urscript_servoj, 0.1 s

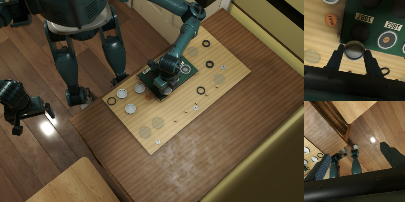R joints 105 40 -87 84 -79 104 -135, 509 -219 1095, 0 0 -100, 0 -100 0, 110. L joints 41 55 -43 110 66 -102 -113, 421 293 874, 1 1 -100, -43 90 0, 45. Torso joints 384. Base. Camera 981 52 2141, -38 12 -92, 27 96 1
servoj([1.8395, 0.6950, -1.5186, 1.4593, -1.3856, 1.8138, -2.3485]) # right
rq_move(0) # right
servoj([0.7201, 0.9527, -0.7459, 1.9252, 1.1526, -1.7860, -1.9736]) # left
rq_move(151) # left
set_torso([0.384])
set_base([0.000, 0.000, 0.0000])

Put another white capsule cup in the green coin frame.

servoj([0.6540, 0.9969, -0.7413, 2.0225, 1.1591, -1.7603, -1.9136]) # left
rq_move(167) # left
set_base([0.000, 0.000, -0.0001])
